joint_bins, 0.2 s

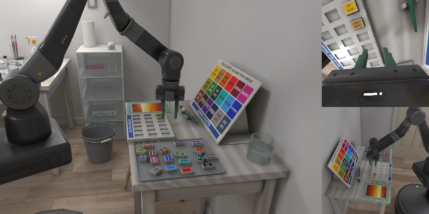R joints 12 45 83 0 52 -64, 556 -173 863, 0 0 -100, 79 -61 0, 39. Torso joints 431. Base. Camera 2 -936 1292, 51 77 -39, 83 -55 2

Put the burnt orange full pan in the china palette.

147 133 118 129 134 133 91 128 128 128 128
